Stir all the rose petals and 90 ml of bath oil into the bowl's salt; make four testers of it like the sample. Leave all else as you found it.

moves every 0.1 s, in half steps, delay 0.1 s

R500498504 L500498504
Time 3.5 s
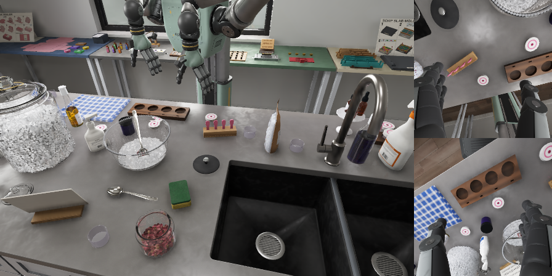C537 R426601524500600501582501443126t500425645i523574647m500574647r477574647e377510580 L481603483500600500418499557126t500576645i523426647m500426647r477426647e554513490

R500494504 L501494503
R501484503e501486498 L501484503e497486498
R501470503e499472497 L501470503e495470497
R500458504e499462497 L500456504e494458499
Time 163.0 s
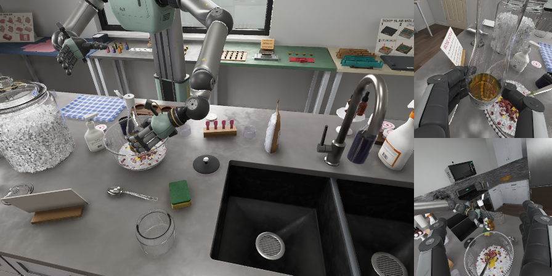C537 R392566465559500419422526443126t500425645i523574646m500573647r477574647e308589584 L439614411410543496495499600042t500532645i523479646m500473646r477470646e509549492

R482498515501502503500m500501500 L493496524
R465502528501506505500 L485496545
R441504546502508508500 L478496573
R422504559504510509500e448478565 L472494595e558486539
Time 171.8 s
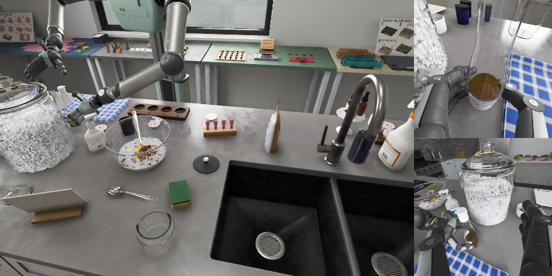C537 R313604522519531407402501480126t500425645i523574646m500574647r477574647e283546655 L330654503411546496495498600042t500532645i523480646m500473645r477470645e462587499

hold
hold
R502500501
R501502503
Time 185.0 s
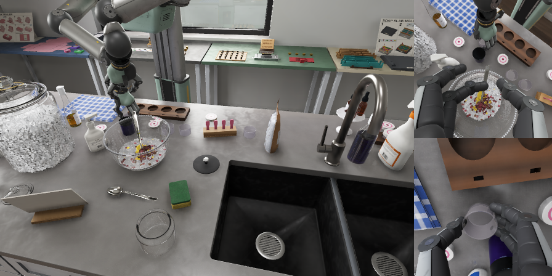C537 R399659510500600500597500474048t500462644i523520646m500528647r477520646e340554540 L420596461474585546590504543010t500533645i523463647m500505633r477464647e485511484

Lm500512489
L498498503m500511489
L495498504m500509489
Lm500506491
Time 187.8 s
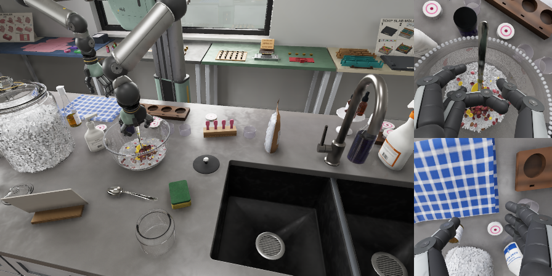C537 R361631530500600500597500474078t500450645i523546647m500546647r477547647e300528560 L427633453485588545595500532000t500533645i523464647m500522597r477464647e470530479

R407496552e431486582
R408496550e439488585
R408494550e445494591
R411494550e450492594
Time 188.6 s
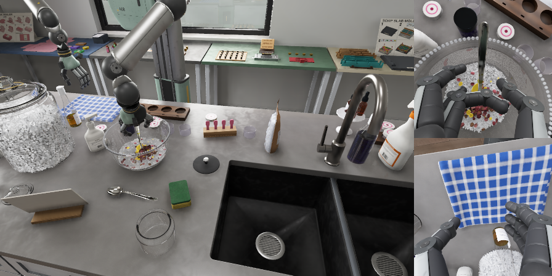C537 R325629549500600500597500474078t500450645i523546647m500546647r477547647e279525597 L426633453485588545595500532000t500533645i523464647m500522597r477464647e470530479

R493498505
hold
hold
hold
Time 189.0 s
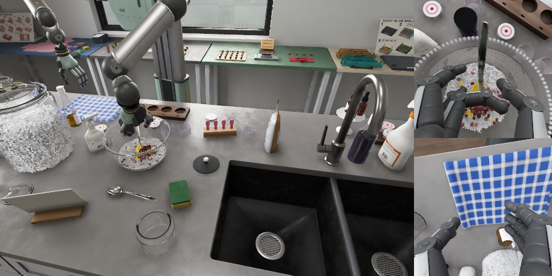C537 R324629549500600500597500474078t500450645i523546647m500546647r477547647e279526599 L426633453485588545595500532000t500533645i523464647m500522597r477464647e470530479

R501498503
hold
R499498502 L502498504
hold
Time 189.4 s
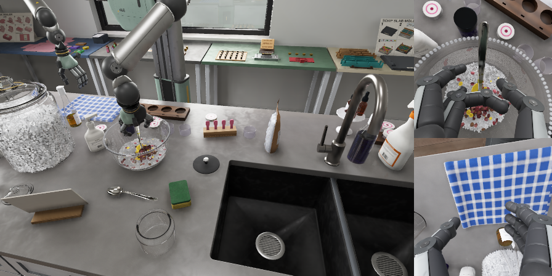C537 R324629549500600500597500474078t500450645i523546647m500546647r477547647e279526599 L426633453485588545595500532000t500533645i523464647m500522597r477464647e471530479

hold
R501498503
hold
L502500504
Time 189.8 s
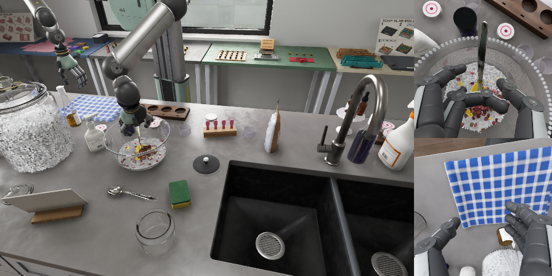C537 R323629549500600500597500474078t500450645i523546647m500546647r477547647e278526599 L426633453485588545595500532000t500533645i523464647m500522597r477464647e471530479

L502510508
L504522514500498500500
L503536518e503536502
L503542518497496501500e509542501
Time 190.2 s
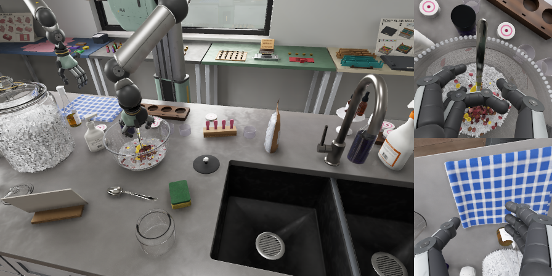C537 R323629549500600500597500474078t500450645i523546647m500546647r477547647e278526599 L427638455485588545594500533000t500533645i523464647m500522597r477464647e472534479

L501538519e506532501
L498528515
L499520513
L498508508
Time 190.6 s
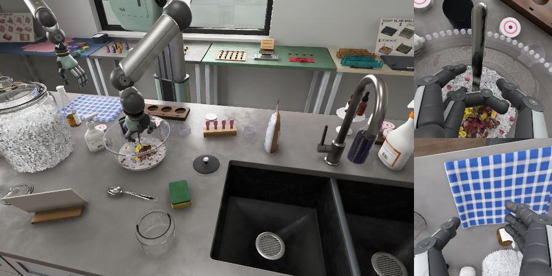C537 R324629549500600500597500474078t500450645i523546647m500546647r477547647e279525599 L427645458484588544594500535000t500533645i523464647m500522597r477464647e474539480

L499502506
hold
hold
hold
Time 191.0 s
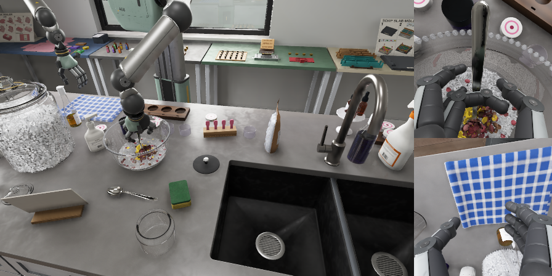C537 R323629549500600500597500474078t500450645i523546647m500546647r477547647e279525599 L426646458484588544594500535000t500533645i523464647m500522597r477464647e474539480

Li500512500r500512500
Li500517497r500517497
Li500517496r500517496
Li500517495r500517495
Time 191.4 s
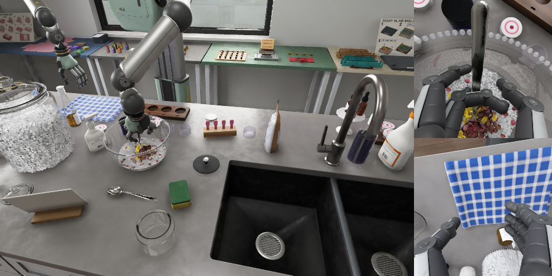C537 R323629549500600500597500474078t500450645i523546647m500546647r477547647e279525599 L426646458484588544594500535000t500533645i523478645m500522597r477478645e474539480

Li500516494r500516494
Li500516493r500516493
Li500515492r500515492
Li500515491r500514491
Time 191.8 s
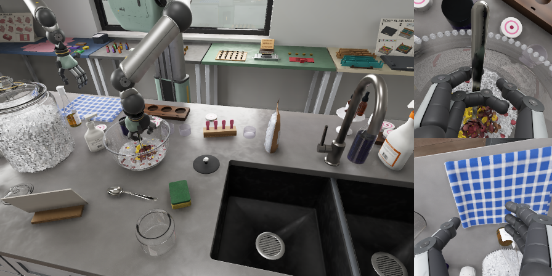C537 R323629549500600500597500474078t500450645i523546647m500546647r477547647e279525599 L426646458484588544594500535000t500533645i523496637m500522597r477497637e474539480

Li500514491r500514491
Li500513490r500513490
Li500512489r500512489
Li500511489m500500502r500512489
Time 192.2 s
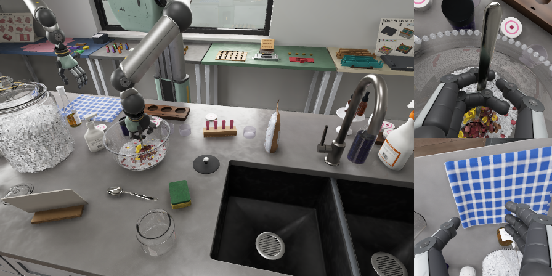C537 R323629549500600500597500474078t500450645i523546647m500546647r477547647e279525599 L426646458484588544594500535000t500532645i523511627m500522595r477511627e474539480

Lt500498499i500511488m500499504r500511488
Lt500495497i500510488m500497509r500510488
Lt500496498i500510488m500494513r500510488
Lt500497498i500509488m500494513r500510488
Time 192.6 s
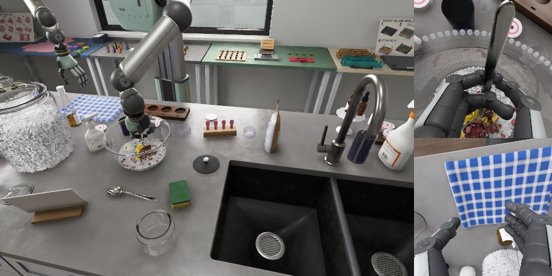C537 R323629549500600500597500474078t500450645i523546647m500546647r477547647e279525599 L426646458484588544594500534000t500528642i523518621m500525591r477516622e474539480

Lt500497498i500509488m500494513r500510488
hold
hold
hold
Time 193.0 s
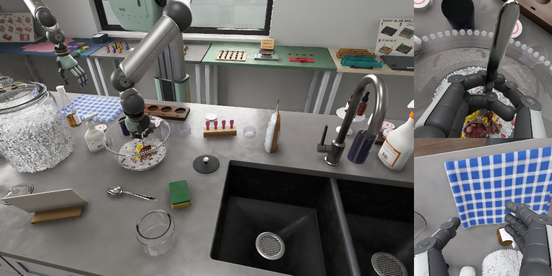C537 R323629549500600500597500474078t500450645i523546647m500546647r477547647e279525599 L426646458484588544594500534000t500526641i523520619m500526589r477518620e474539480

hold
hold
hold
hold
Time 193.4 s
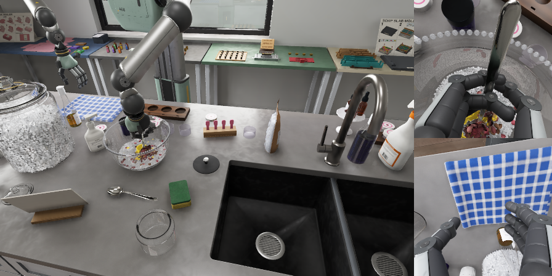C537 R323629549500600500597500474078t500450645i523546647m500546647r477547647e279525599 L426646458484588544594500534000t500525640i523521619m500526589r477518620e474539480

hold
hold
hold
hold
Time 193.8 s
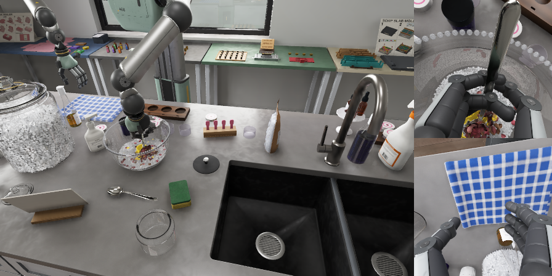C537 R323629549500600500597500474078t500450645i523546647m500546647r477547647e279525599 L426646458484588544594500534000t500525640i523521619m500526589r477518620e474539480

hold
hold
hold
hold
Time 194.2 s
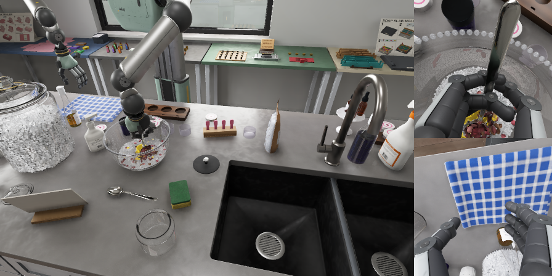C537 R323629549500600500597500474078t500450645i523546647m500546647r477547647e279525599 L426646458484588544594500534000t500525640i523521619m500526589r477518620e474539480

hold
hold
hold
hold
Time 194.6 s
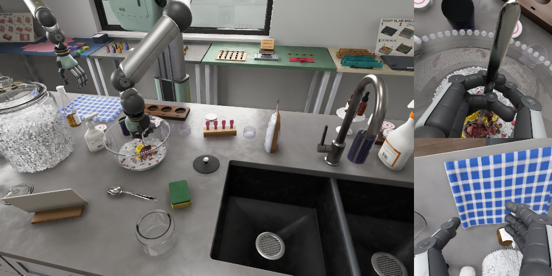C537 R323629549500600500597500474078t500450645i523546647m500546647r477547647e279525599 L426646458484588544594500534000t500525640i523521619m500526589r477518620e474539480

hold
hold
hold
hold
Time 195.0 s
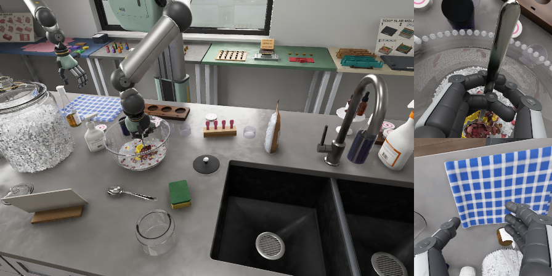C537 R323629549500600500597500474078t500450645i523546647m500546647r477547647e279525599 L426646458484588544594500534000t500525640i523521619m500526589r477518620e474539480

hold
hold
hold
hold
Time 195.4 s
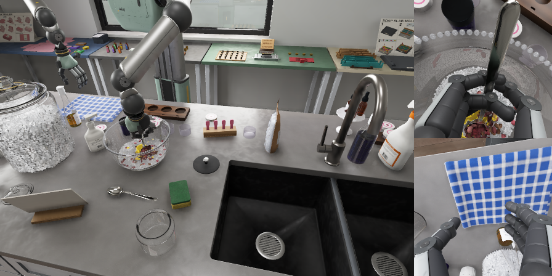C537 R323629549500600500597500474078t500450645i523546647m500546647r477547647e279525599 L426646458484588544594500534000t500525640i523521619m500526589r477519620e474539480

hold
hold
hold
hold
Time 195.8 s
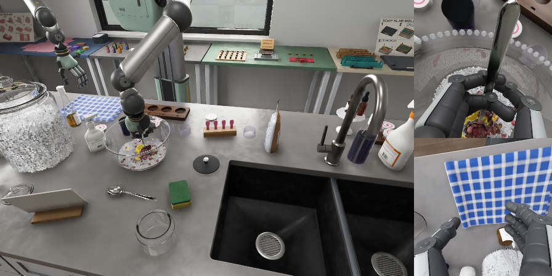C537 R323629549500600500597500474078t500450645i523546647m500546647r477547647e279525599 L426646458484588544594500534000t500525640i523521619m500526589r477519620e474539480

hold
hold
hold
hold
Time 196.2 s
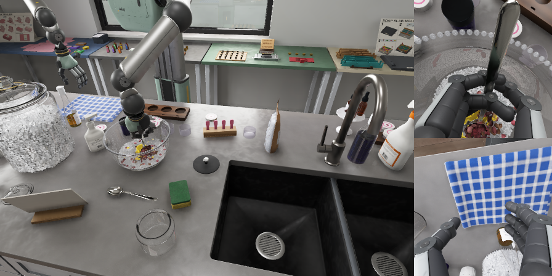C537 R323629549500600500597500474078t500450645i523546647m500546647r477547647e279525599 L426646458484588544594500534000t500525640i523521619m500526589r477519620e474539480

hold
hold
hold
hold
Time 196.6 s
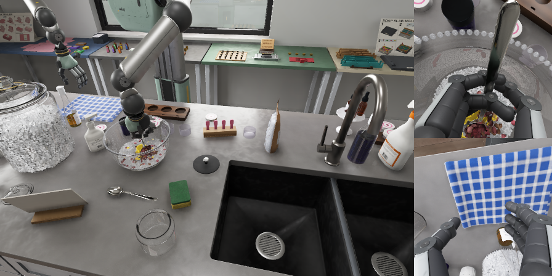C537 R323629549500600500597500474078t500450645i523546647m500546647r477547647e279525599 L426646458484588544594500534000t500525640i523521619m500526589r477519620e474539480

hold
hold
hold
hold
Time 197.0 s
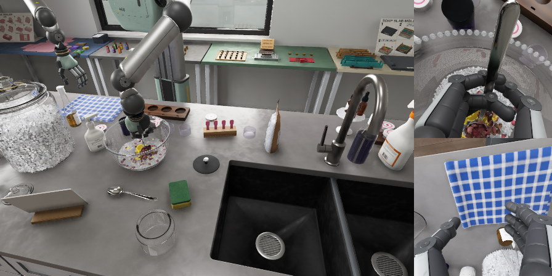C537 R323629549500600500597500474078t500450645i523546647m500546647r477547647e279525599 L426646458484588544594500534000t500525640i523521619m500526589r477519620e474539480

hold
L502492504500498500500
L501486503500494500500
L495484501502484501500
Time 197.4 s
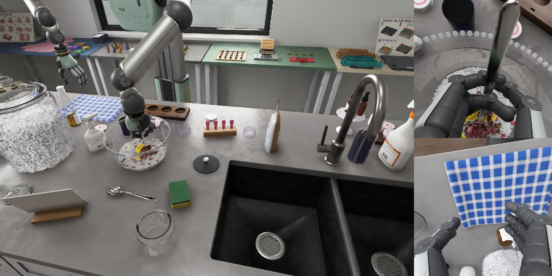C537 R323629549500600500597500474078t500450645i523546647m500546647r477547647e279525599 L426645458483588544593500536000t500525640i523521619m500526589r477519620e475539480

L488484500505474503500
L486484501507468504500
L484486500505466503500
L483488497505464503500
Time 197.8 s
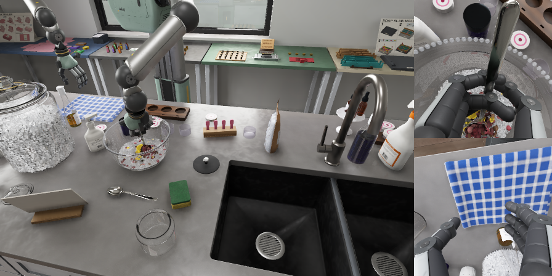C537 R323629549500600500597500474078t500450645i523546647m500546647r477547647e278525599 L423642458471586543583500556000t500525640i523521619m500526589r477519620e482541481

L482490494504464505500
L482492494502464504500
L483490493504466505500
L486486492508468510500
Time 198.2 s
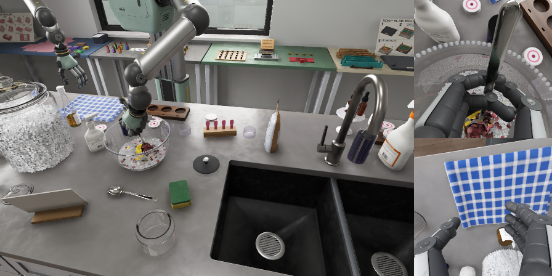C537 R323629549500600500597500474078t500450645i523546647m500546647r477547647e278525599 L419640455458583536565500576000t500525640i523521619m500526589r477519620e490544483

L486482492510468515500
L484478491509470517500
L488478488510470518500
L488480488509470519500
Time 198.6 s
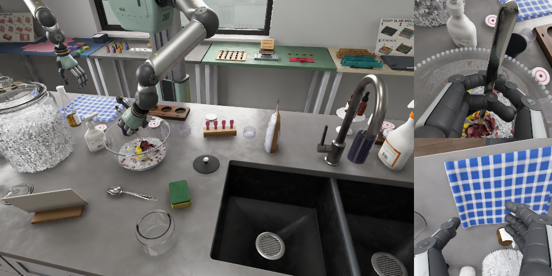C537 R324629549500600500597500474078t500450645i523546647m500546647r477547647e278525599 L415635452441575531546500589000t500525640i523521619m500526589r477519620e499548487

L491480488508470521500
L494480487508470521500
L495480485506470522500e540514523
L496482486506472522500
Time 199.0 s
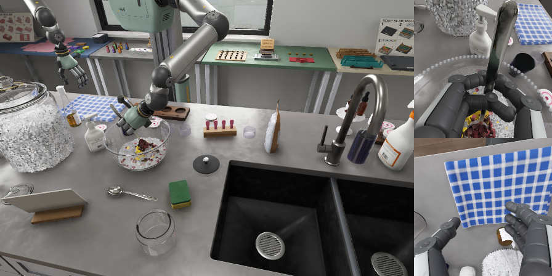C537 R324629549500600500597500474078t500450645i523546647m500546647r477547647e279525599 L414631448425563520526500597000t500525640i523520619m500526589r477519620e508551492

L499482486505472524500
L500484484503472523500
L502486485501470522500
L504486486500470523500
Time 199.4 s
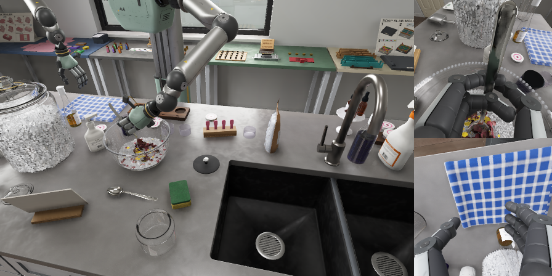C537 R324629549500600500597500474078t500450645i523546647m500546647r477547647e279525599 L414628444413549504505500600000t500525640i523520619m500526589r477519619e517555499

L505488487500470523500
L502498480498470520500
L499508474497472517500
L499510478497480512500t500499498m500495511
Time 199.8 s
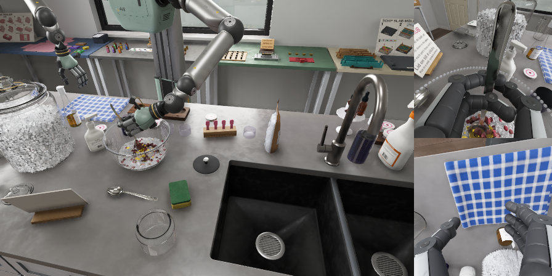C537 R324629549500600500597500474078t500450645i523546647m500546647r477547647e279525599 L415627439408536484483500599000t500525640i523520619m500526589r477520619e521560504

L499506486498488508500m500494513
L499502495500492504500
Lt500499499m500495513
L498498503499500502500i500507489r500506492
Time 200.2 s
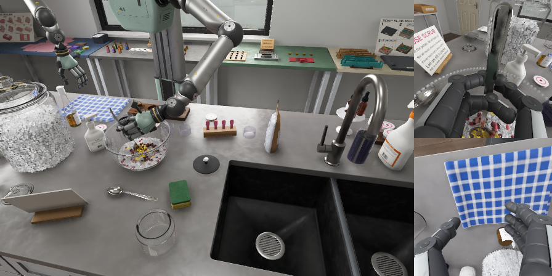C537 R324629549500600500597500474078t500450645i523546647m500546647r477547647e279525599 L415628436408533478477500597000t500524639i523520619m500525587r477521617e521562505

Lr500506491
hold
hold
L512500500500496496500
